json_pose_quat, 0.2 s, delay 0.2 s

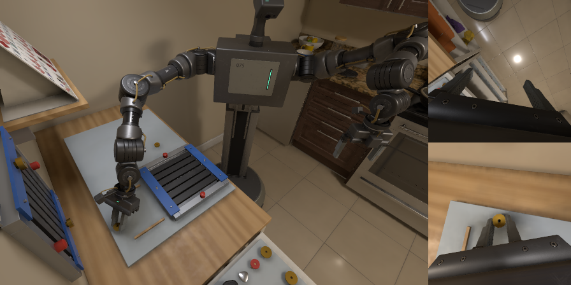R 735 -460 886, 46 -19 -87, -38 -93 0, 25. L 518 345 1119, 0 0 -100, 0 100 0, 110. Base. Camera 1080 -122 1621, -75 -3 -66, -8 100 4
{"right": {"position": [0.735, -0.460, 0.886], "rotation": [0.050, 0.948, -0.185, 0.253], "gripper": 0.025}, "left": {"position": [0.518, 0.345, 1.119], "rotation": [0.001, 0.000, -1.000, 0.000], "gripper": 0.110}, "base": [0.000, 0.000, 0.000]}

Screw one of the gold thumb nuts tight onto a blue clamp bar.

{"right": {"position": [0.705, -0.443, 0.938], "rotation": [0.011, 0.966, -0.041, 0.257], "gripper": 0.019}, "left": {"position": [0.517, 0.345, 1.119]}}
